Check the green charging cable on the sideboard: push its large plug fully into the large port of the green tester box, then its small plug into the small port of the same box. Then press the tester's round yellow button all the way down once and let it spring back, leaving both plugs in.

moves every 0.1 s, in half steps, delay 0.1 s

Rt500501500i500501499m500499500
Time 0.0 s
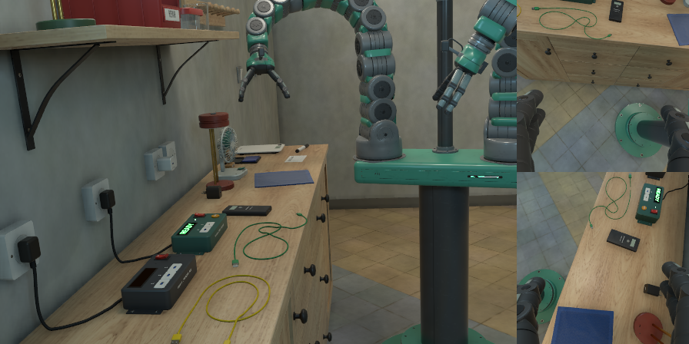C513 R504536698504583444401495486126t500425646i512574647m488574647e558455755 L614539600446582517518492598126t500575645i512426647m488426647e694460630

Rt500501499i500514493m500494500
Rt500514504i500522488m500479505
Rt500529507m500471505
Rt500529507m500471504
Rt500522503m500476501
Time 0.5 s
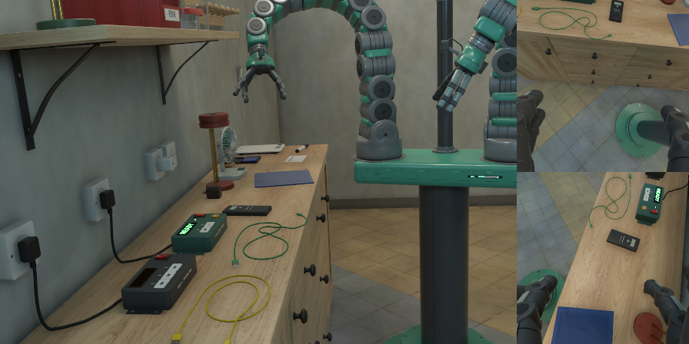C513 R504536698504583444401495486111t500444651i512593636m488551651e558455755 L614539600446582517518492598126t500575645i512426647m488426647e694460630

Rt500513500m500482498
Rt500508499i500501499m500487497
Rt500508498m500490496
Rt500508497m500492496
Rt500509497
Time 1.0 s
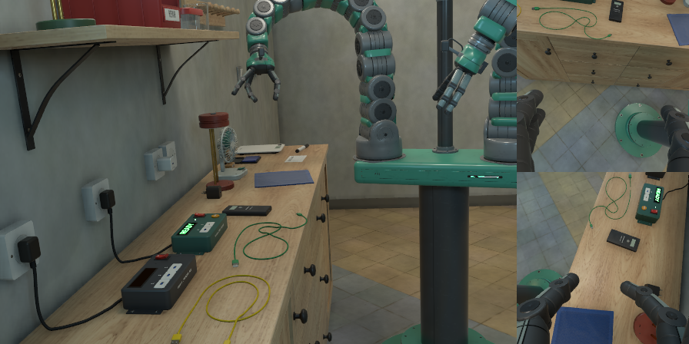C513 R504536698504583444401495486079t500465651i512596634m488526648e558455755 L614539600446582517518492598126t500575645i512426647m488426647e694460630

Rt500511495m500498499
Rt500509496
hold
R506506485
R512512462502502499500
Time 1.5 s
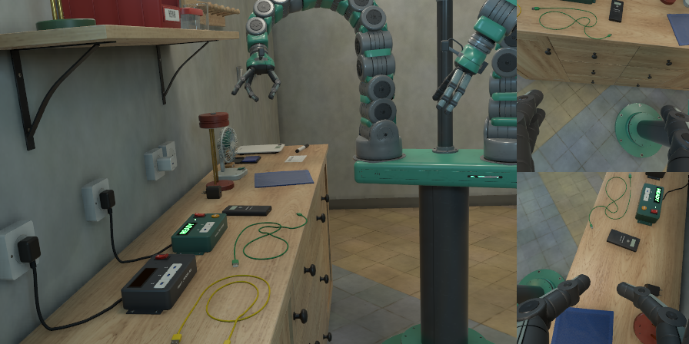C513 R504536698504583444401495486065t500477646i512596634m488523647e558455755 L614539600446582517518492598126t500575645i512426647m488426647e694460630

R519520439502504499500
R527528419503504501500
R528532408504504501500
R529532406504504501500
R525534407
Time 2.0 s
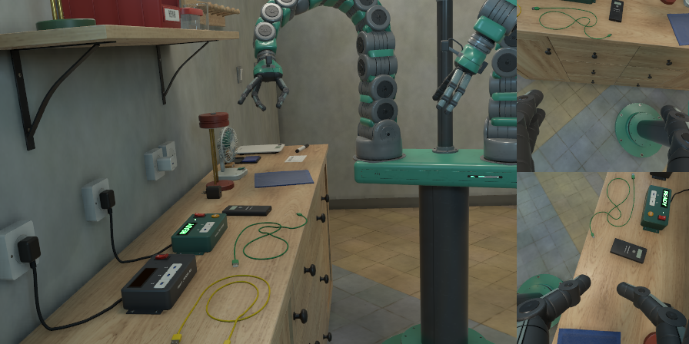C513 R510543678502585447401496489065t500478646i512596634m488523647e559455743 L614539600446582517518492598126t500575645i512426647m488426647e694460630

R525532405503502503500
R520532404
R520532404503500503500
R516534404503500503500
R513534403501500504500
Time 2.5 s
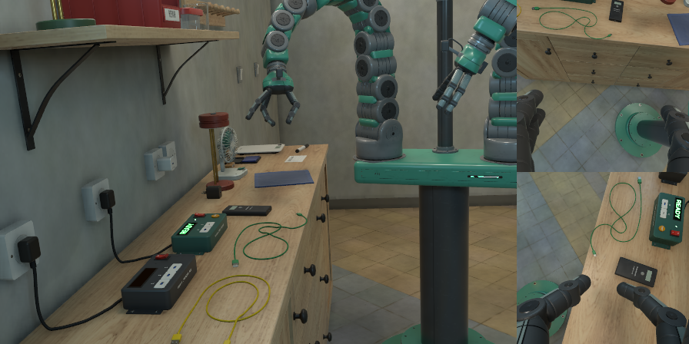C513 R515552653500587450401494490065t500478646i512596634m488523647e559457722 L614539600446582517518492598126t500575645i512426647m488426647e694460630

R507536403501500504500
R503536402501498504500
R498534401501496504500
R494536403501496504500
R488538403499496504500
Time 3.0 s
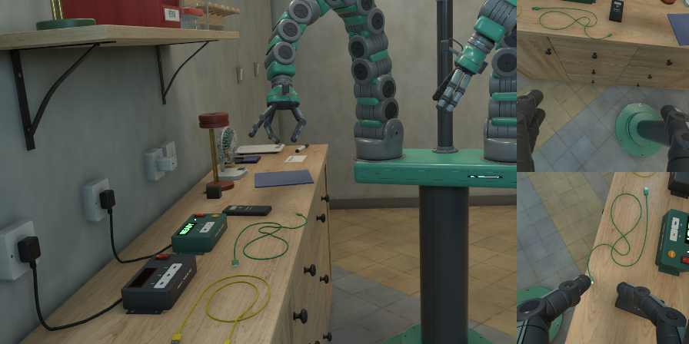C513 R516561627499588453401492487065t500478646i512596634m488523647e555462699 L614539600446582517518492598126t500575645i512426647m488426647e694460630

R482536405500496506500
R476536405499494504500
R474536405497492505500
R468536407497492505500
R463536409497492503500
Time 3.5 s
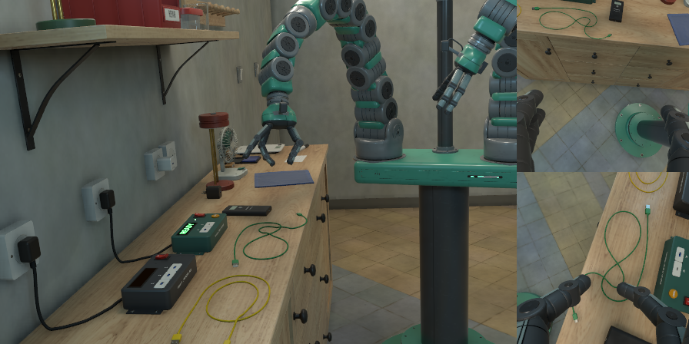C513 R511571602498589454402488481065t500478646i512596634m488523647e548472676 L614539600446582517518492598126t500575645i512426647m488426647e694460630

R457536411495492504500
R453538412495492504500
R451534413495492504500
R448538416494490502500
R445534419494490502500
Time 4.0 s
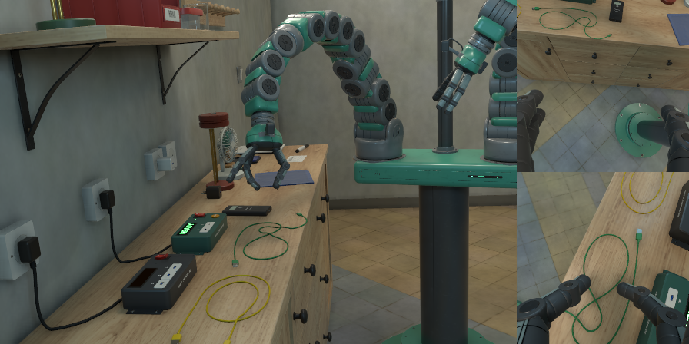C513 R500580579500588452404486474065t500478646i512596634m488523647e536487657 L614539600446582517518492598126t500575645i512426647m488426647e694460630

R441534419494490502500
R445534424494490500500
R449532431492490501500
R451530436492492501500
R458536438494494500500
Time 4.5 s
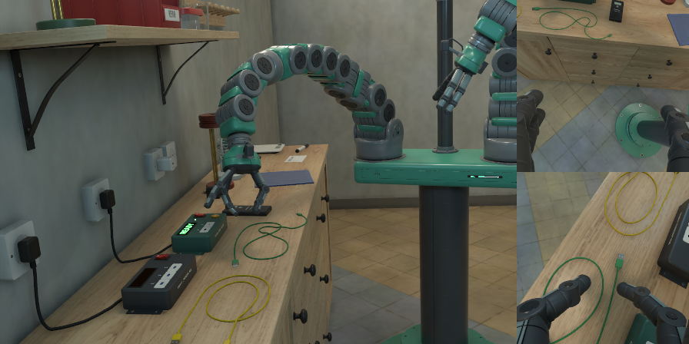C513 R487589559505586449408485465065t500478646i512596634m488523647e521508643 L614539600446582517518492598126t500575645i512426647m488426647e694460630

R469544445496494499500
R481546456
R490544470
R497532478
R497524486
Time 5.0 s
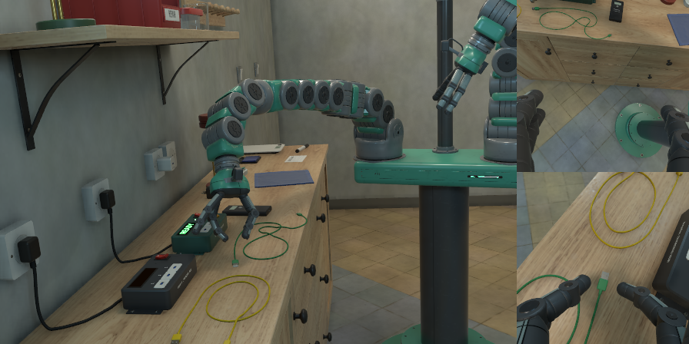C513 R481600547507585448409485462065t500478646i512596634m488523647e513531635 L614539600446582517518492598126t500575645i512426647m488426647e694460630

R499512492
R499502498
hold
hold
hold
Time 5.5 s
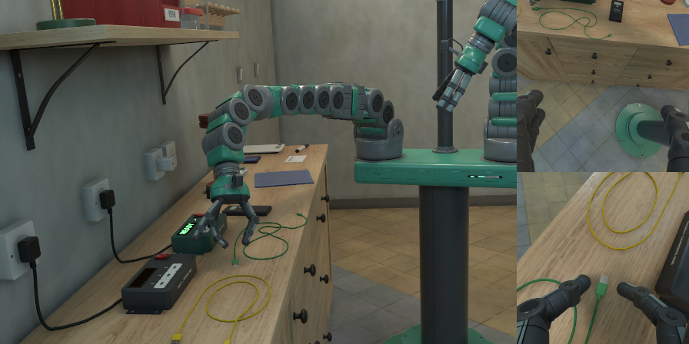C513 R481602545507585447409485462065t500478646i512596634m488523647e513535633 L614539600446582517518492598126t500575645i512426647m488426647e694460630

Rt500502500i500498501m500498500
Ri500486509
Rt500501500i500480511
Ri500480510
Ri500486506
Ri500489503
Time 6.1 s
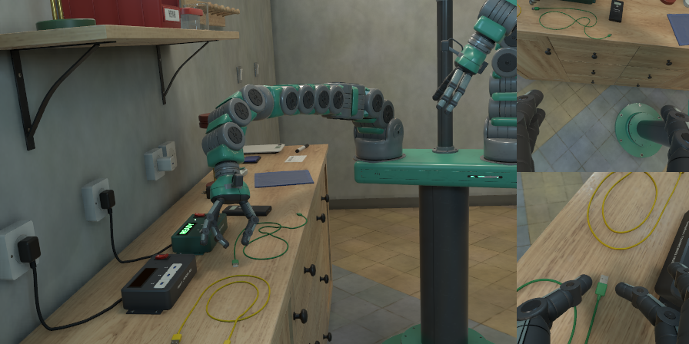C513 R481602545507585447409484462052t500479646i512576645m488521647e513535633 L614539600446582517518492598126t500575645i512426647m488426647e694460630

Ri500491502
Ri500492501
Ri500492500
Ri500492500
Ri500492499
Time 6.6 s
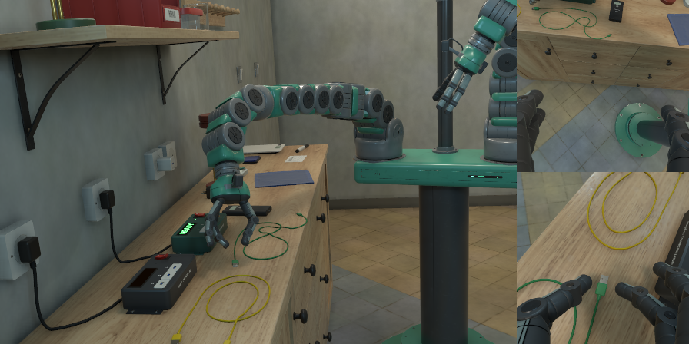C513 R481602545507585447409484462046t500479646i512562647m488521647e513535633 L614539600446582517518492598126t500575645i512426647m488426647e694460630

Ri500493499
R500502500
R496512501499500503500
R494526502
R494538502501500504500
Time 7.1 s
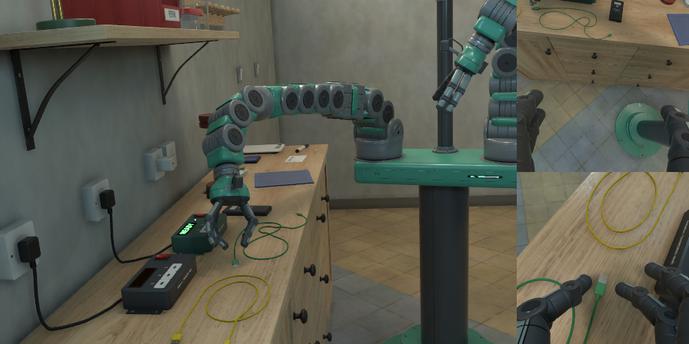C513 R481603545506584447409483463041t500479646i512554647m488521647e513535633 L614539600446582517518492598126t500575645i512426647m488426647e694460630

R494542502501500504500
R496530501
R498518501
R500508500
hold
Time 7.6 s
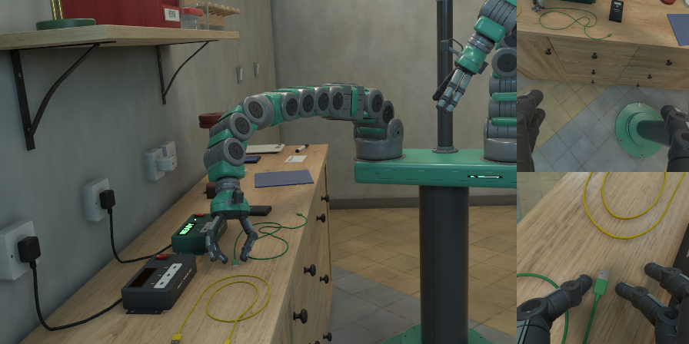C513 R480612546505585447409482462041t500479646i512554646m488521647e512539633 L614539600446582517518492598126t500575645i512426647m488426647e694460630

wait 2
R500502500
R500506500
R500508500
R500500500
hold
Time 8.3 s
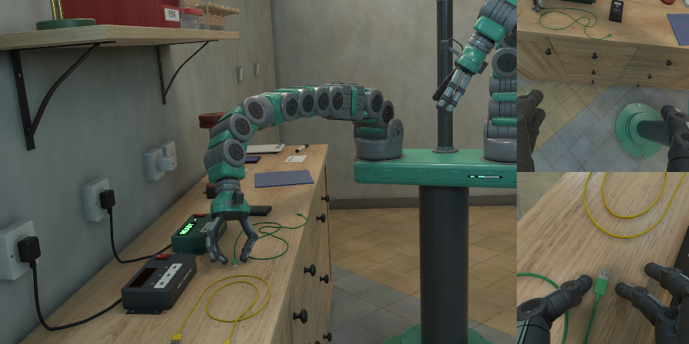C513 R480612546505585447409482463041t500480645i512554646m488521647e512539633 L614539600446582517518492598126t500575645i512426647m488426647e694460630

Rt500499501
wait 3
Rt500499500
R500504500t500499499
hold
R500504500
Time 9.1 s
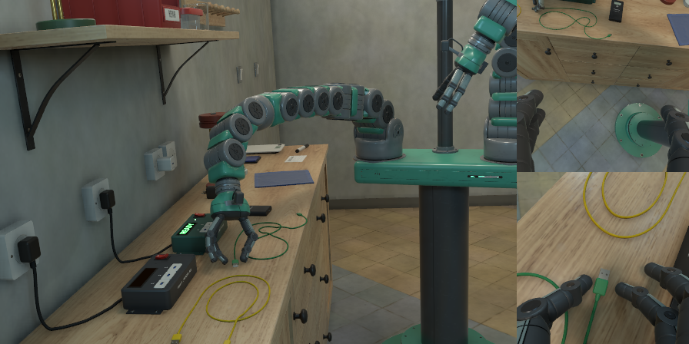C513 R480612546505585447409482462041t500480645i512554646m488521647e512539633 L614539600446582517518492598126t500575645i512426647m488426647e694460630

hold
Rt500499501
Rt500499502
Rt500497502m500492500
Rt500511501m500490500
Rt500518500
hold
Rt500518497m500497500
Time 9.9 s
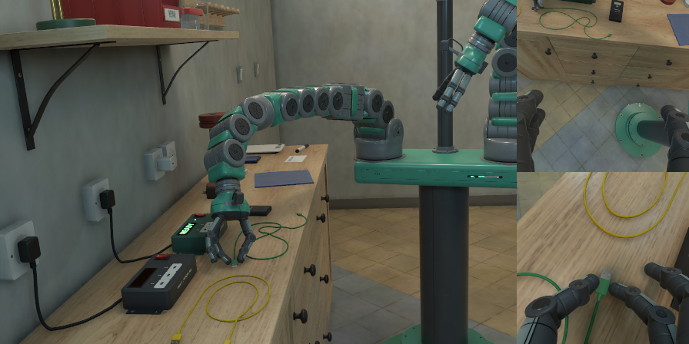C513 R480612546505585447409482463027t500490647i512554646m488514647e512539633 L614539600446582517518492598126t500575645i512426647m488426647e694460630

Rt500513496m500494499
Rt500506495m500489497
Rt500493495m500485495
Rt500489496
R500504500t500489494
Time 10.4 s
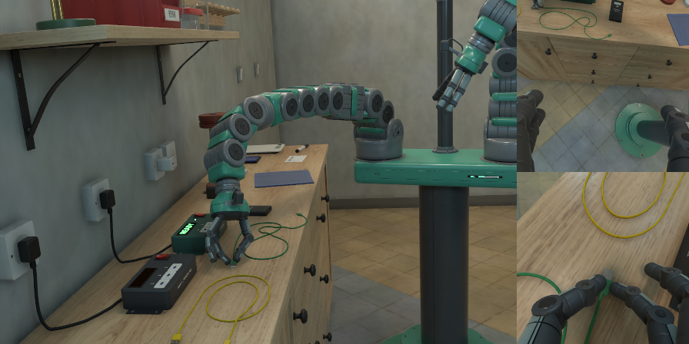C513 R480612546505585447409482463023t500493643i512554646m488512647e512539633 L614539600446582517518492598126t500575645i512426647m488426647e694460630

Rt500484498
hold
Rt500507506
Rt500511506
Rt500497505i500479500m500519503
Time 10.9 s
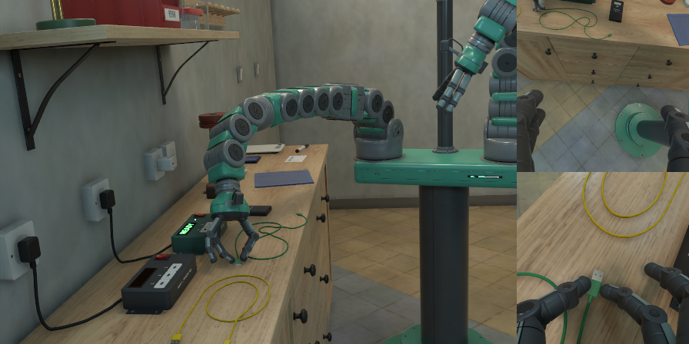C513 R480612546505585447409482463031t500481644i512554646m488504644e512539633 L614539600446582517518492598126t500575645i512426647m488426647e694460630

Rt500473500i500484500m500539501
R500504500t500468498m500543499
R502500499t500469497m500522499
R502496499t500476498m500504500
R500486500t500484498m500495501
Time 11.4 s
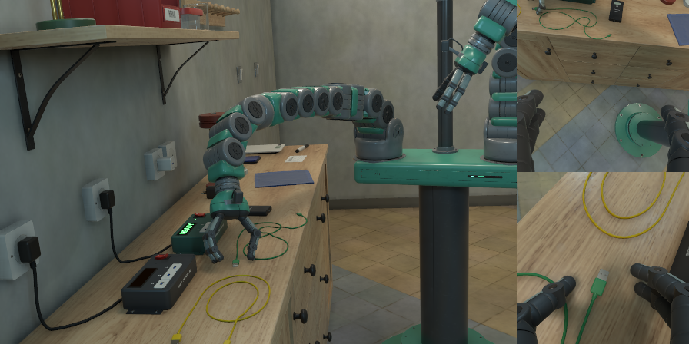C513 R480611546505585447409482463067t500457644i512538647m488543646e512539633 L614539600446582517518492598126t500575645i512426647m488426647e694460630

R501472502t500493499
R499460503t500509502m500497500
R499454503t500514503
R499460503t500513502
R501470504
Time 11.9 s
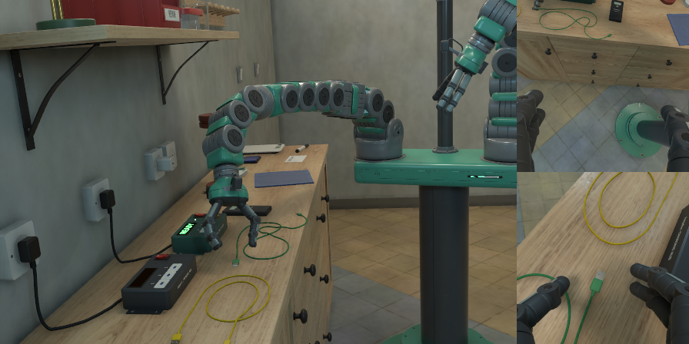C513 R480602546505585447409482463065t500456645i512538647m488538647e513534634 L614539600446582517518492598126t500575645i512426647m488426647e694460630

R501486502
hold
hold
hold
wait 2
Rt500495502i500505502m500505502
